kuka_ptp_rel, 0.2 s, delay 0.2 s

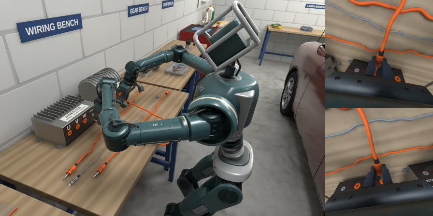R joints 101 22 -104 85 -92 74 -117, 557 -78 86, 26 1 -96, -1 100 0, 17. L joints 83 34 -77 91 73 -91 57, 548 152 89, 24 -1 -97, -3 100 -2, 17. Torso joints 377. Base. Camera 3 875 685, 28 -82 -50, -93 -35 6

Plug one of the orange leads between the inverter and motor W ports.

R: PTP_REL {A1 -0.36, A2 -0.52, A3 0.01, A4 -1.27, A5 0.02, A6 -0.16, A7 -0.71}
R: GRIP(0.0)
L: PTP_REL {A1 -0.04, A2 -0.63, A3 -0.16, A4 -1.22, A5 -0.40, A6 0.31, A7 -0.56}
L: GRIP(0.2)
